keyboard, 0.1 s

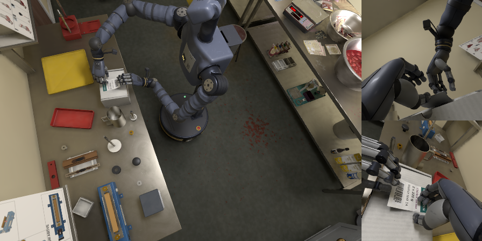R -357 1061 643, 7 100 5, -8 6 -99, 28, tips 15 25 124, 21 68 126, 4 69 125, -13 69 121, -27 70 109. L -269 1045 632, -97 15 -17, 13 98 13, 25, tips 15 -26 124, 21 -65 125, 4 -65 125, -13 -65 121, -28 -68 109. Base. Camera 2062, 11 94 33, 99 -11 0

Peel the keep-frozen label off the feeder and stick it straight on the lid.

R> f6 s2 L> w1
